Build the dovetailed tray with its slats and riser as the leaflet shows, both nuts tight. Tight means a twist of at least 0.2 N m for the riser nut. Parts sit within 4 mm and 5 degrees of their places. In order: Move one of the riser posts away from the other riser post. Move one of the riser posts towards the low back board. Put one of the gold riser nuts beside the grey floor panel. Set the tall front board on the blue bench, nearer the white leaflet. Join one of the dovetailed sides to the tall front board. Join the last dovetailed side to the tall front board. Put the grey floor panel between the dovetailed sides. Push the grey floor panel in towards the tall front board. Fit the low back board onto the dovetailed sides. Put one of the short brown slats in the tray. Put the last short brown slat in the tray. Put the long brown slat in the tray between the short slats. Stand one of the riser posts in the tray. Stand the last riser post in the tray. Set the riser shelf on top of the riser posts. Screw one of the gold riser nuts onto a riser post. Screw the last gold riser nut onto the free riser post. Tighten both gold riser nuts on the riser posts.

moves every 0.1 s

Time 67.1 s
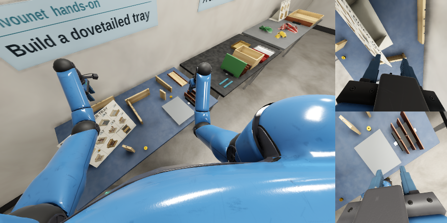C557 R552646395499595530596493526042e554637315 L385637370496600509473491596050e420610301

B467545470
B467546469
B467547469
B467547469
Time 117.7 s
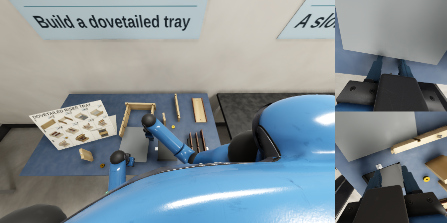C557 R482682324498600502522499598050e542649274 L443710281500600500600500497041e457645202

R529478550503525504500 L501498523
R531482552504526504500 L501498523
R532483553504526503500 L501497523
R532487552502526502500 L501498524
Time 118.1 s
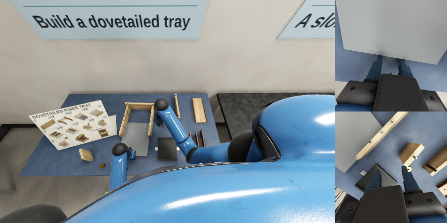C557 R496674347493599508558497581050e542648281 L443709291500600500600500497041e454648211

R532492553500527501500 L501498526
R533497553498527499500 L501499529
R534501553496527498500 L501500531
R534504552494527498500 L501500531
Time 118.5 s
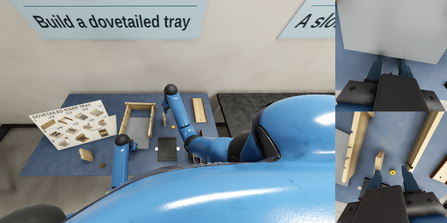C557 R510673370497600505586500551050e541644295 L443709304500600500600500497041e453650223

R534507551494527498500 L502499531
R532508549496526498500 L502499531
R529507546499523499500 L501500530
R522505535500518500500 L501500528
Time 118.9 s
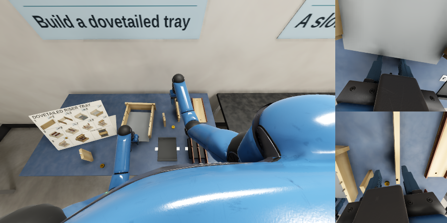C558 R522676388499600500598501521050e542635313 L444709316500600500600500497041e451650236

R515503523500512500500 L501499525
R508501512501506499500 L501499518
L501499511
L500499504
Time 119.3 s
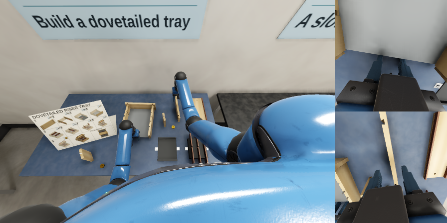C558 R526677395500600500600500509050e543632318 L444708325500600500600500497041e451649245

R500500499
hold
hold
hold
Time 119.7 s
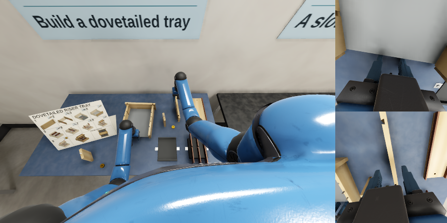C557 R526677395500600500600500509050e543632318 L444708325500600500600500497041e450649245

L500500500
hold
R499500500
hold
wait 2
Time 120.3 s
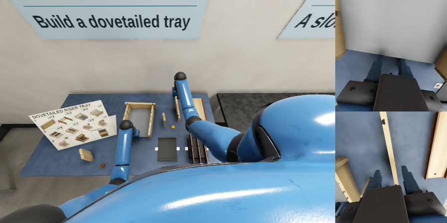C557 R526677395500600500600500509050e543632318 L444708325500600500600500497041e450649245

R501511501 L500494495
R502522502 L500489491
R502531502 L500492493
R501535502500501500500
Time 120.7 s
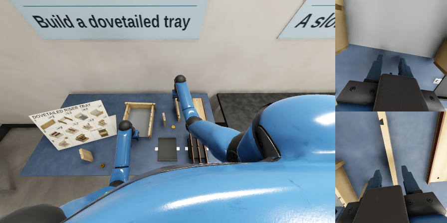C557 R527686396500600500600500509050e543632318 L444705323500600500600500497041e451649243

R501533501
R501527501
R500520500
R500515499 L500499500
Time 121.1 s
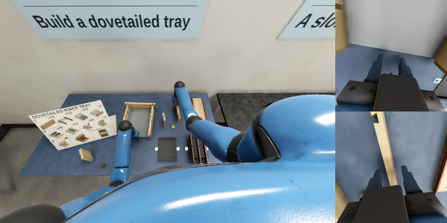C558 R527698396500600500600500509050e543632318 L444705322500600500600500497041e451649242

R500512499
R500511500
R500511501
R500511500
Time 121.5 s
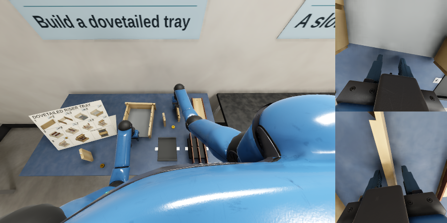C557 R527703396500600500600500509050e543631319 L444705323500600500600500497041e451649243

R500506500
hold
hold
R500500499500500500460
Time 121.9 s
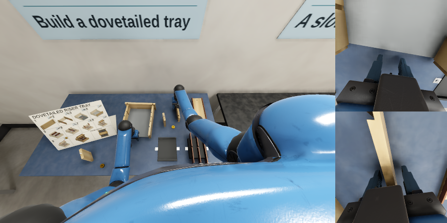C557 R527706396500600500600500509050e543631319 L444705322500600500600500497041e451649243

R500500499500500500460
R500500500500500500460
hold
R500500500500500500460
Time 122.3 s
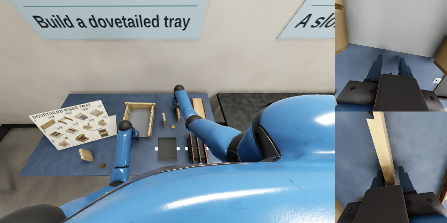C557 R527706396500600500600500509029e543631319 L444705322500600500600500497041e451649243

R500499500500500500471
hold
hold
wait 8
R499486498 L495488498
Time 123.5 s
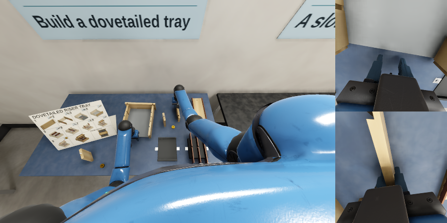C557 R527706396500600500600500509019e543631319 L444705322500600500600500497041e451649243

R496471495500502500500 L488476496
R487459488500506500500 L470474490
R478451479500510500500 L452477483
R473448474500513500500 L442478480
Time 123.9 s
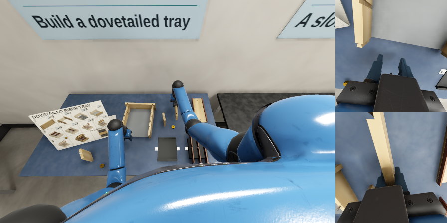C558 R523692392500600500600500502019e541635313 L434696319500600500600500497041e449649241

R470449471500515501500 L439479480500500500500
R466453469503516503500 L439480481
R463460468507517504500 L440479481
R458477463506520505500 L440479481501500502500
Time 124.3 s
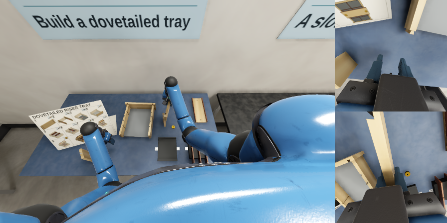C557 R507668378497600508597505475019e538639304 L405686309501600501600499497041e444649243

R453492457503523506500 L439479481502500503500
R451499454500523506500 L438479481502500504500
R451500454498523505500 L437479481502500505500
R451501454497523505500 L437481481502500504500
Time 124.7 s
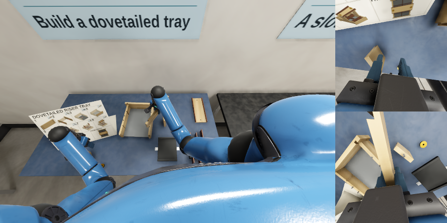C557 R486666358492599512581513443019e533643293 L377676301496600505600504497041e434647247

R451501454496523505500 L439486481
R452501454495523504500 L444505481497500499500
R452501453495523503500 L451526483494500495500
R451502453495523502500 L463543487496500496500
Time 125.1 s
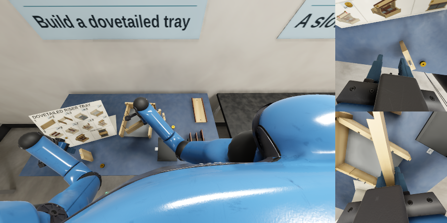C557 R465667337490599509556513418019e527643287 L353679293499600501600501496041e419641251

R451501453494523501500 L474550491
R452500453494524500500 L484543494
R454500453495524498500 L490529497
R456501454495522496500 L495514499
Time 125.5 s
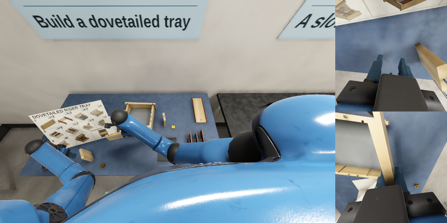C557 R444668317494600504522505403019e515639283 L345697290500600500600500496041e415640251

R458501458496521495500 L499504500
R467500468497516497500
R478499478499511499500
R489499489499506500500
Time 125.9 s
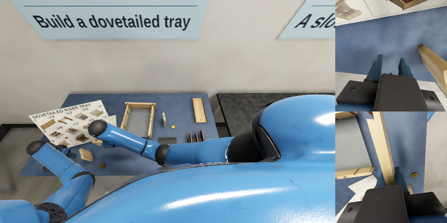C557 R430668302500600501498501400019e504633280 L345698290500600500600500496041e415640251

R497499497
hold
hold
hold
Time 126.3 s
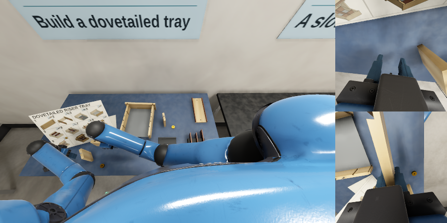C557 R429668301500600500496500400019e502632280 L344698290500600500600500496041e415640251

hold
R499500499
hold
hold
